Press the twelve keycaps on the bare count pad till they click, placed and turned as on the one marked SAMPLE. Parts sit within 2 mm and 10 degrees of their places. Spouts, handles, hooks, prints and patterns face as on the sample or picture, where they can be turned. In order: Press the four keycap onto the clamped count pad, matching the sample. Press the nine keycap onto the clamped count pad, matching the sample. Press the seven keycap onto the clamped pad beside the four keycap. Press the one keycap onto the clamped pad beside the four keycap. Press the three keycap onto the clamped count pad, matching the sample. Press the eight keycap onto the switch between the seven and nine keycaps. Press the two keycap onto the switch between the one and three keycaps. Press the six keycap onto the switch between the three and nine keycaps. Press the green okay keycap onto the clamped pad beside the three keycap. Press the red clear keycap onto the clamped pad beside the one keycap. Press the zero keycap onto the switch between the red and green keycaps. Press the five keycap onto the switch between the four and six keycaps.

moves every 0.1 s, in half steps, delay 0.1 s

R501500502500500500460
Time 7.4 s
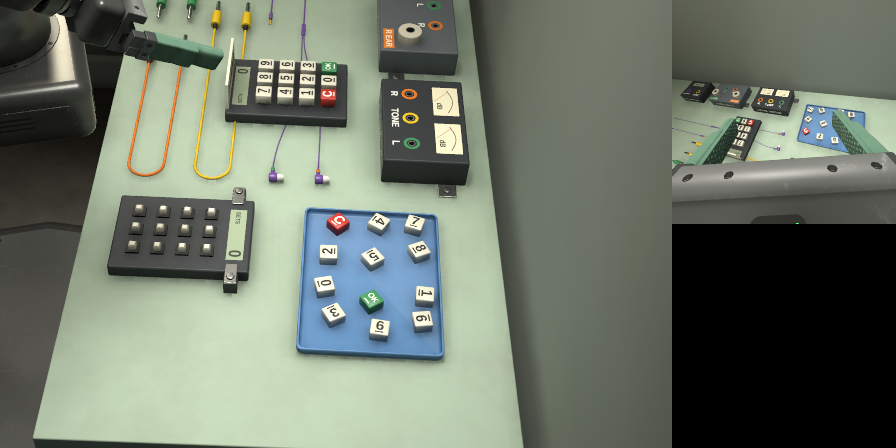C547 R477656458580550534533511406110e409562505

R503508503499498502460
R507520502498496509460
R513536503496492516500
R519550501496488522460
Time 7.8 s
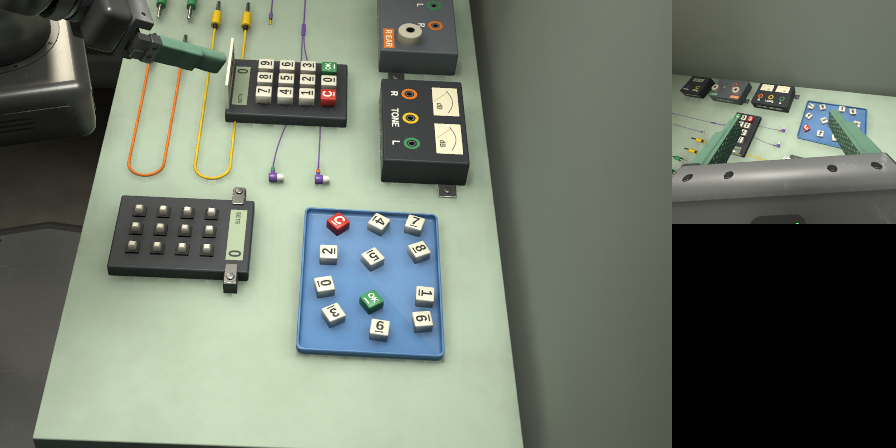C547 R478660459576555535535512407080e411563503

R521560501495486526460
R521562501495484528466
R519552501494486524500
R513540501494490518500
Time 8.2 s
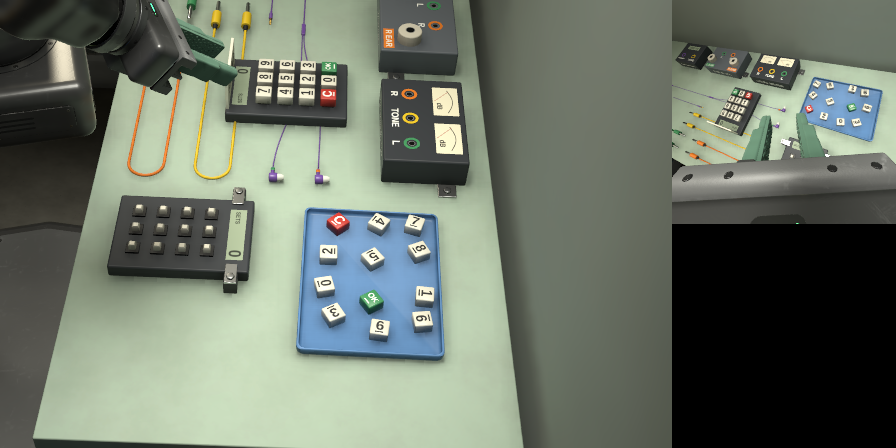C547 R483673458559569541542516411028e420566495

R507522502497496511500
hold
R499500502
hold
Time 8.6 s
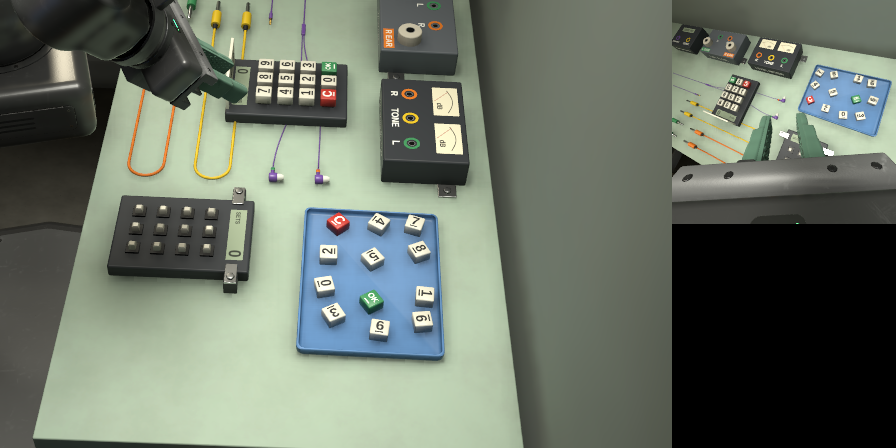C547 R483676458555573541543517412028e422567494

hold
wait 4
R503508503499498504500
R509520502496494509500
R518538499492488515500
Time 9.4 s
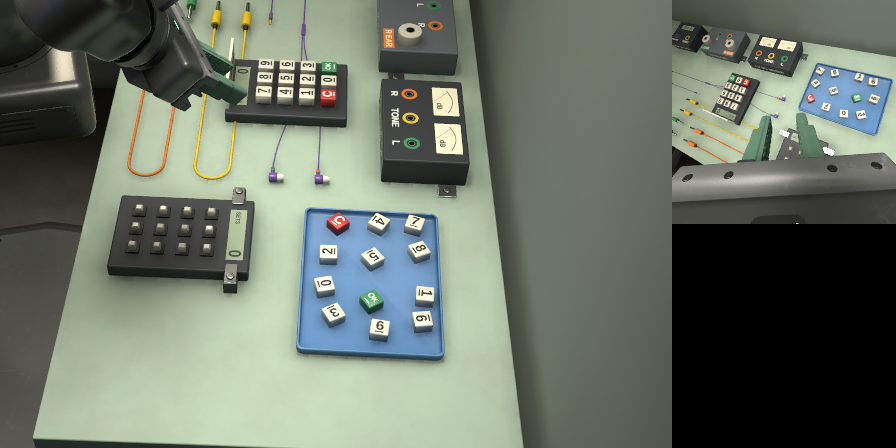C547 R484678458552575541544518412028e424567493

R527556499485484523500
R541576499479478530500
R556588500473472532500
R573596501467466532500
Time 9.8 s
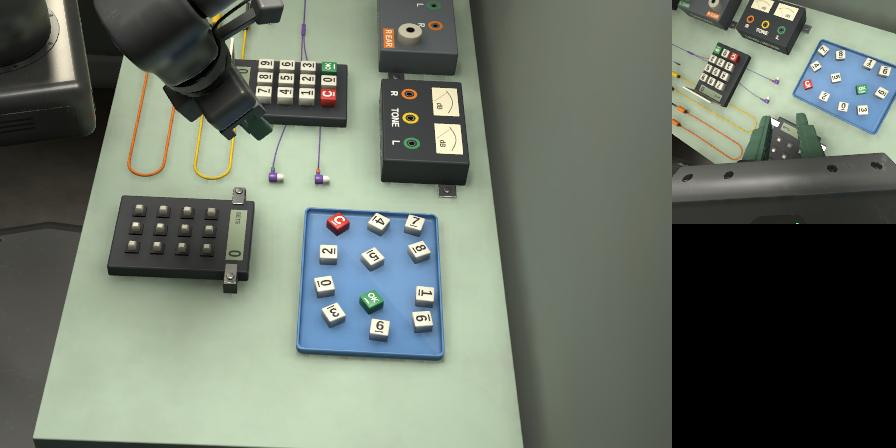C547 R493693457529589536555516418028e439573489

R582594505464464528500
R588586512463464522500
R585574517465466516500
R576558521472470510500
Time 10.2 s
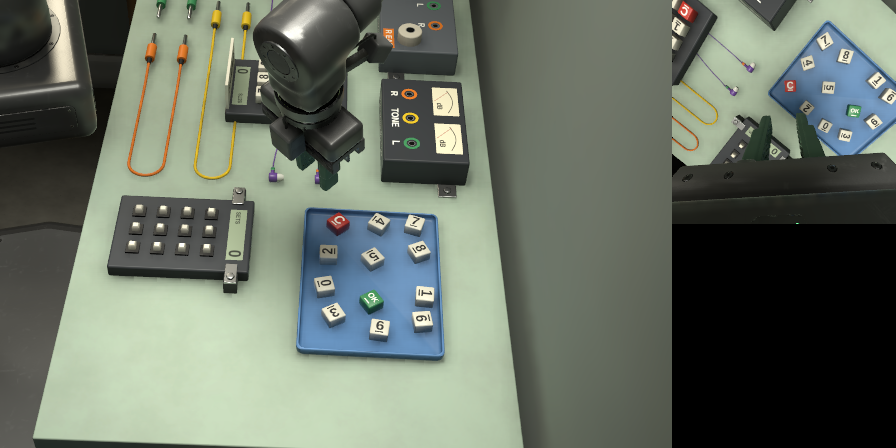C547 R511712459505599516573508432028e462585492

R566546522477476506500
R553534521482480503500
R540526518485484500500
R526514512489490499500
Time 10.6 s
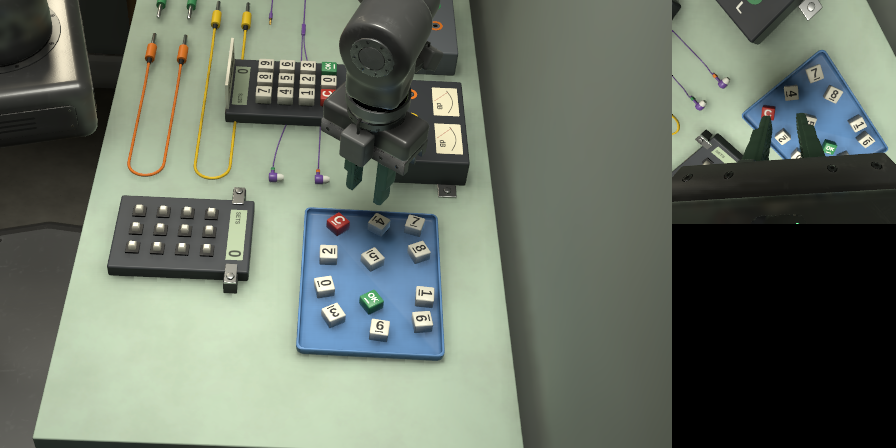C547 R524721463500600502583501444028e473592497

R515508508494494500500
R505502505
hold
hold
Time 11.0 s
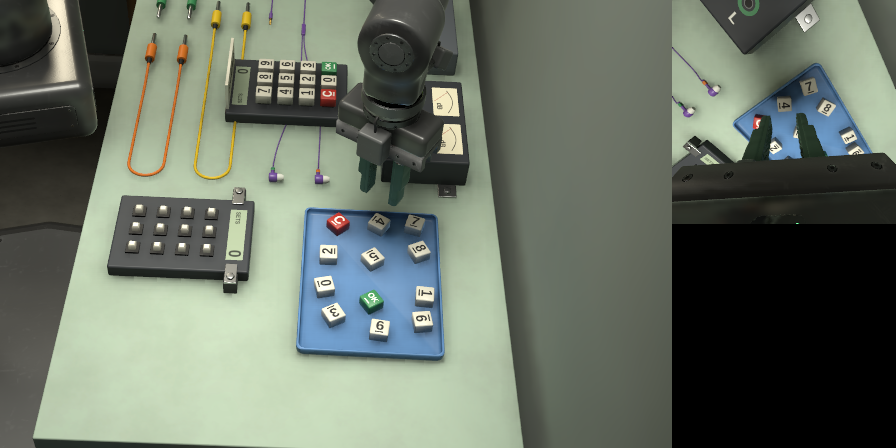C547 R526722464500600500584500446028e475594499

hold
hold
R496498501
hold
R496498501
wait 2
R499518502
R501536502500502500500
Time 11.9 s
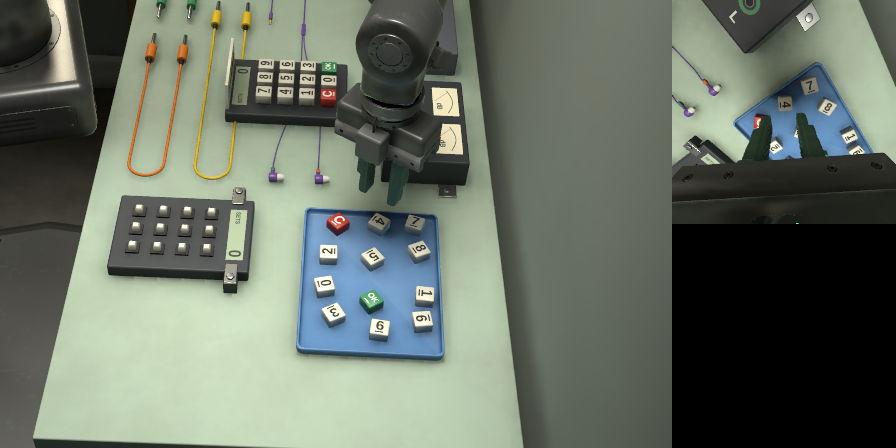C547 R526722464500600500584500446028e476594498

R501546504
R501544504500502500500
R499536504
R499524502
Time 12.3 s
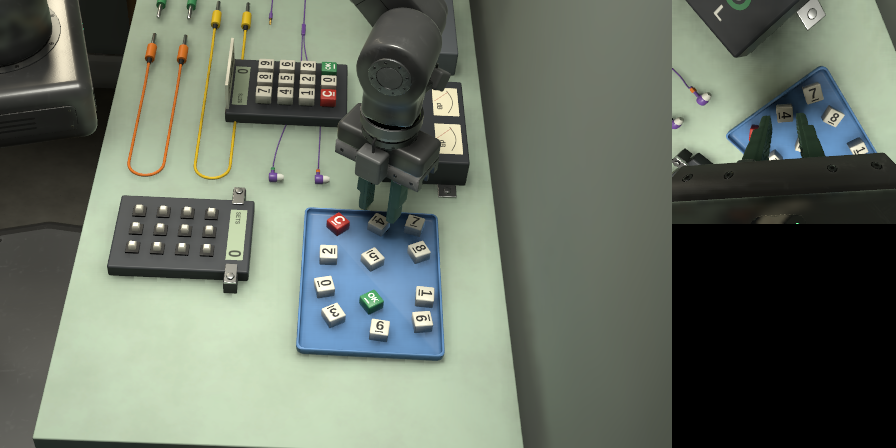C547 R526732465499600500584500445028e481600497

R498512501
R498506501
hold
hold
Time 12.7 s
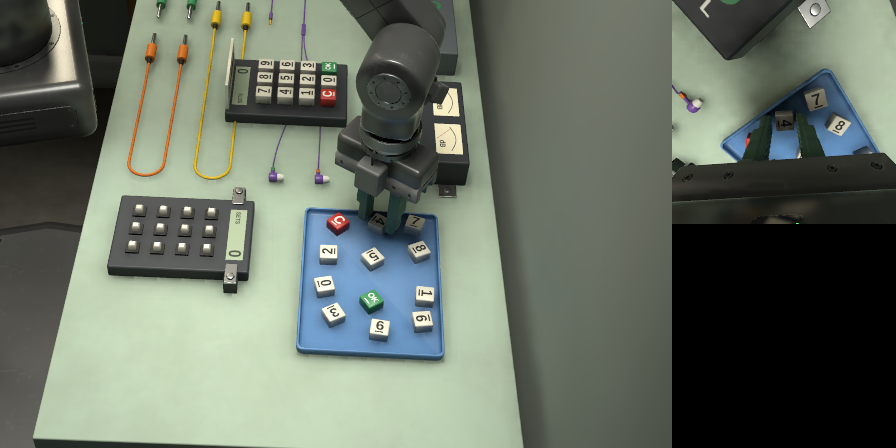C547 R526735465500600500583500445028e482602497

R498498501499500498472
hold
hold
hold
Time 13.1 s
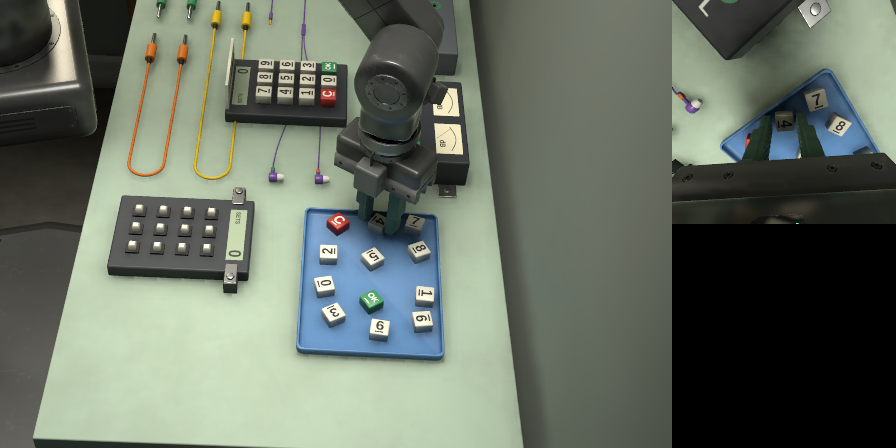C547 R526735465500600500583500445022e482601497

hold
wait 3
R499482502
R496466501
R488452501500498500500
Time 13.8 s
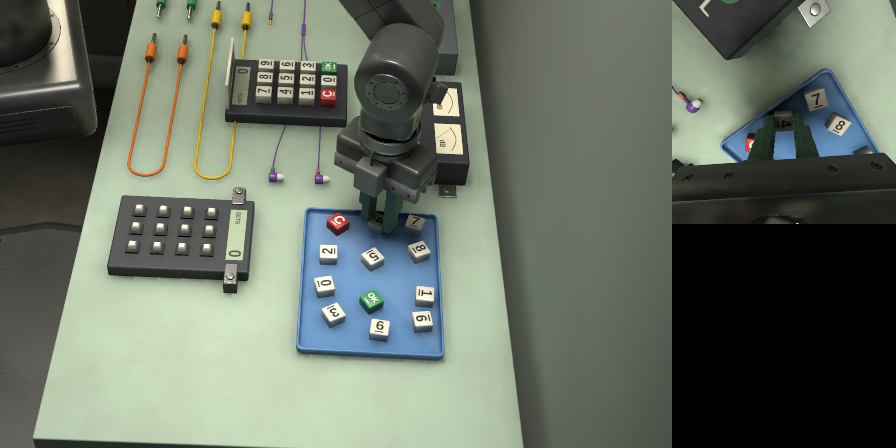C547 R526733465501600500583499445020e480599497

R478446502501494502500
R463452502500490500500
R444468500500484500500
R421486500500478500500
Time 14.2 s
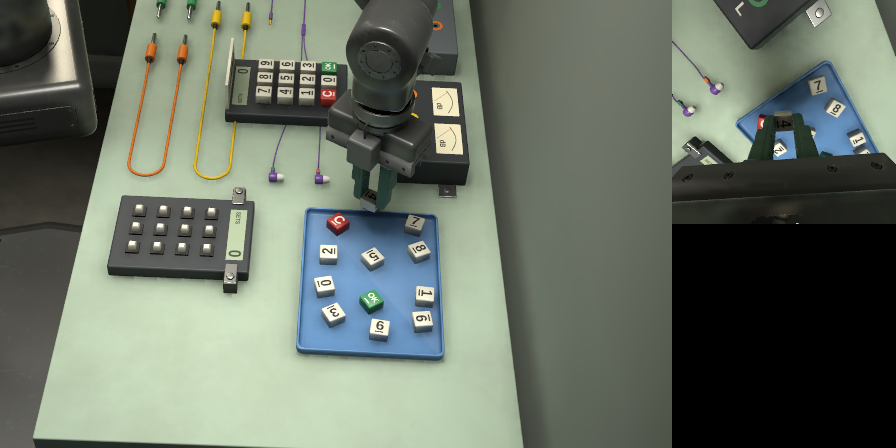C547 R520723465500600500586500450020e472591498

R405494501500474500500
R390498500500470500500
R384498500501468502500
R387500501501468502500
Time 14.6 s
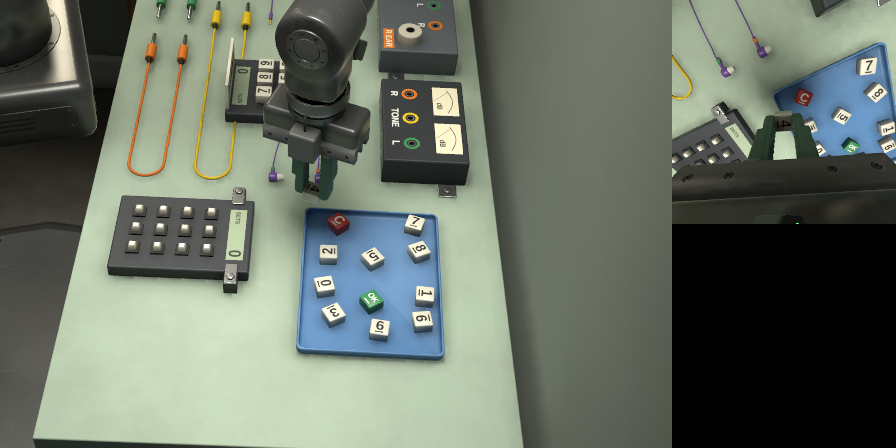C547 R500722465501600500595499469020e462583497

R395500501498470501500
R407502500498474501500
R419502501500478500500
R438504500500482500500
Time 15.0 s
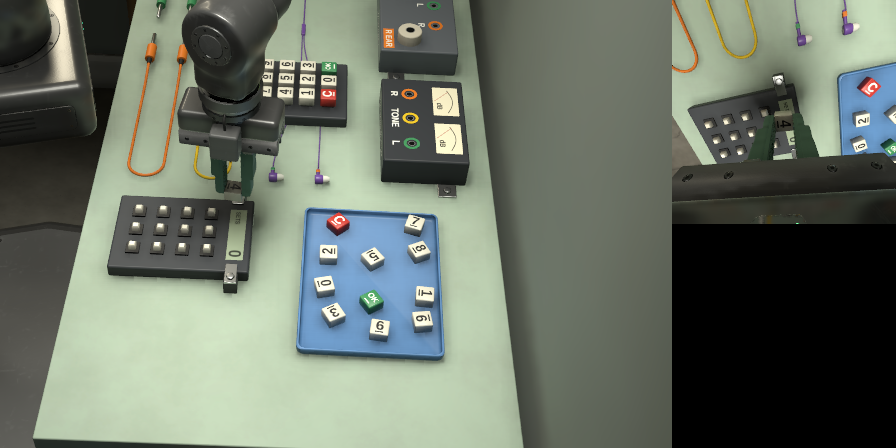C547 R478723465500600500599500490020e454579495

R451504501501486502500
R468504502501492502500
R480502501500496500500
hold
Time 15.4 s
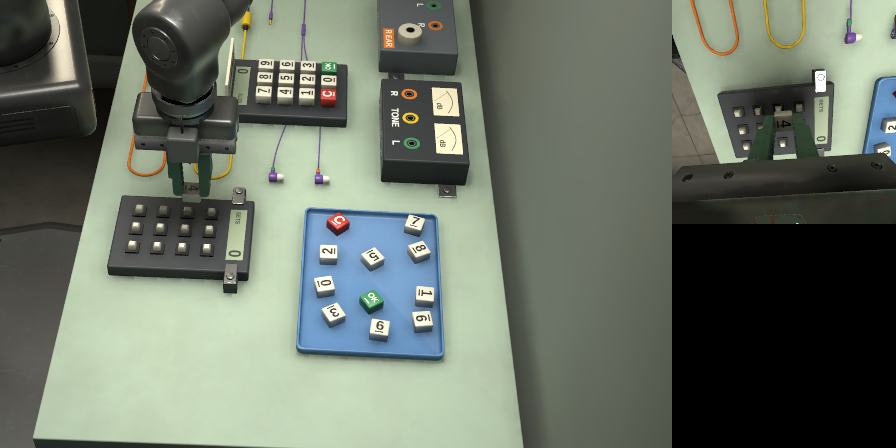C547 R469724464500600500600500498020e452578493

R496498501498498501500
R501498502
R501498502500500500500
hold
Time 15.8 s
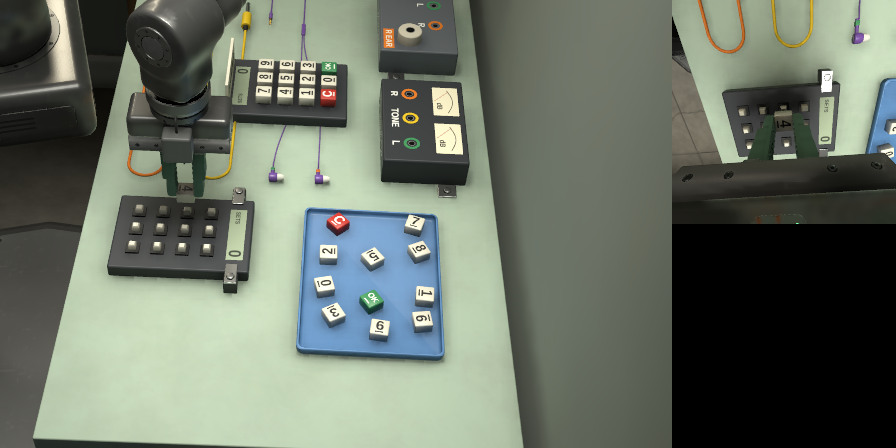C547 R468724465500600500600500500020e452578493

hold
R499500502
hold
R499506502
R497516503
